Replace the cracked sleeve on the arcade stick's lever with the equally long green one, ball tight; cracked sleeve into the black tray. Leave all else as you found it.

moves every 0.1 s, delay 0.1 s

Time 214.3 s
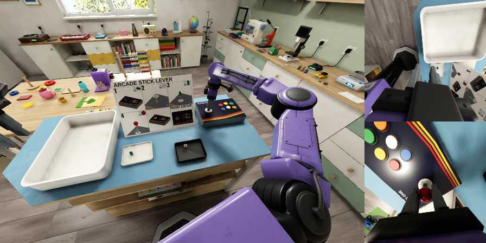C547 R544620398500600500465500406033e588560327 L395564297500600500505500600025e388527215 E474547

R499500501501579500500e497490499
R499500501501579500500
R499500501500579500500
R499500501500579500500e496489499
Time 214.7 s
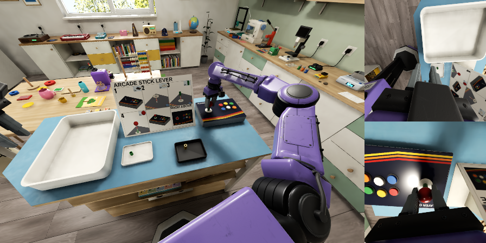C547 R544620398500600500406500466033e587557326 L395564297500600500505500600025e388527215 E474547

R499500501500579500500
R500500501500580500500
R500500501500579500500e494488499
R500500501500579500500
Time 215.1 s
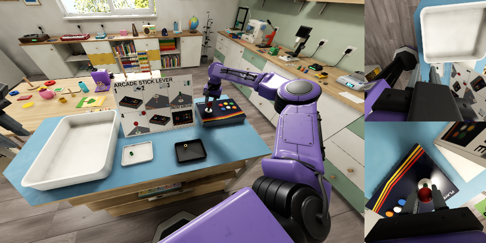C547 R544620398500600500413500549033e586553326 L395565297500600500505500600025e388527215 E474547

R500500501500564500500
R500500501500541500500
R500500501500520500500
hold
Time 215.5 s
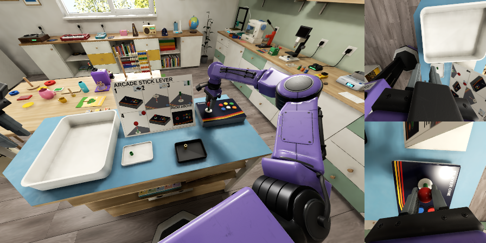C547 R544620398500600500457500590033e584549326 L395564297500600500505500600025e388527215 E474547

hold
hold
R500500501500500500511
hold
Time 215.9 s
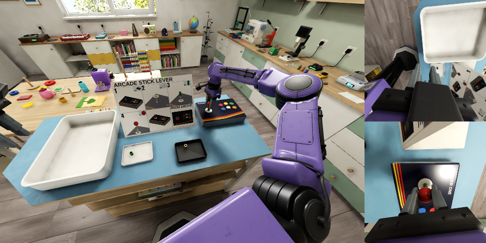C547 R544620398500600500463500593033e583549326 L395564297500600500505500600025e388527215 E474547

hold
hold
hold
R500499499500485500500e503504500
R500500500500462500500
